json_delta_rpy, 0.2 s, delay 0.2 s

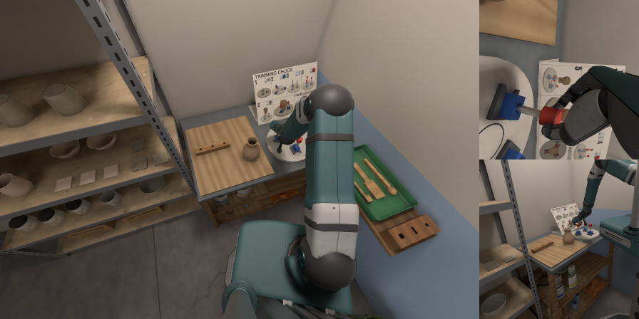R 698 69 122, 57 -44 -69, 62 78 0, 14, tips 15 26 124, 15 63 126, 7 45 62. Camera 7 185 869, 52 9 -85, 17 -99 0

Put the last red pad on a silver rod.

{"arm": {"position": {"x": -2.3, "y": 1.8, "z": 6.2}, "rotation": {"roll": 0.2, "pitch": 0.0, "yaw": 0.0}, "grip": 0.20, "thumb": {"thumb_x": -0.2, "thumb_y": -5.2, "thumb_z": 0.2}, "index": {"index_x": -0.2, "index_y": 5.2, "index_z": 0.3}}}
